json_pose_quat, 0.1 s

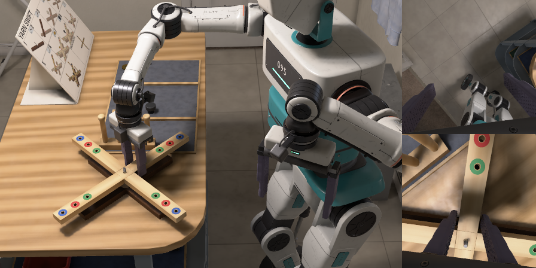R 530 -117 55, 0 0 -100, -40 92 0, 45. L 310 391 321, 0 0 -100, 67 -74 0, 128. Base. Camera 789 1193 1287, -25 -72 -65, -94 35 -3
{"right": {"position": [0.530, -0.117, 0.055], "rotation": [0.000, -0.205, 0.979, -0.001], "gripper": 0.045}, "left": {"position": [0.310, 0.391, 0.321], "rotation": [0.000, 0.933, 0.361, 0.002], "gripper": 0.128}, "base": [0.000, 0.000, 0.000]}

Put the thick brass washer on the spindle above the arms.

{"right": {"position": [0.531, -0.117, 0.059], "rotation": [-0.001, -0.205, 0.979, -0.002], "gripper": 0.051}}
